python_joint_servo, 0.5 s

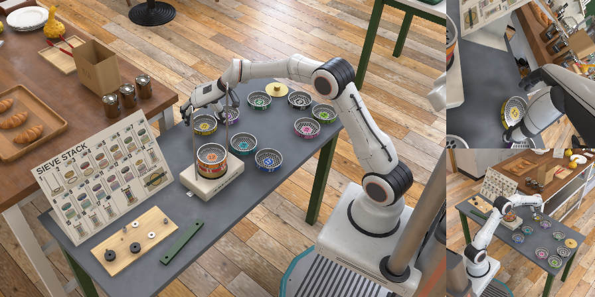R joints 14 39 81 29 39 -87, 797 -91 79, 9 -13 -99, 84 54 1, 120, tips 21 -5 177, 33 137 178, 9 137 178, -14 57 94, -31 56 84. Torso joints 428. Base. Camera 7 1006 1303, 38 -59 -72, -84 -54 0
arm.servo_j([0.236, 0.678, 1.411, 0.510, 0.675, -1.522])
arm.gripper.move(0.120)
arm.move_thumb(0.021, -0.005, 0.177)
arm.move_index(0.033, 0.137, 0.178)
arm.move_middle(0.009, 0.137, 0.178)
arm.move_ring(-0.014, 0.057, 0.094)
arm.move_little(-0.031, 0.056, 0.084)
torso.move(0.428)
base.move(0.000, 0.000, 0.000)

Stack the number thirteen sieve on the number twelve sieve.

arm.servo_j([0.237, 0.724, 1.340, 0.398, 0.607, -1.279])
arm.move_thumb(0.021, -0.004, 0.177)
arm.move_little(-0.030, 0.056, 0.084)
